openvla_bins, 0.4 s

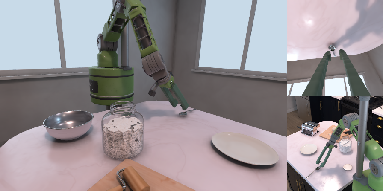R 194 48 837, 48 56 67, -71 -19 67, 41. Camera 324, 2 -97 -26

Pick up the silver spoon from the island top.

161 130 155 143 129 112 74
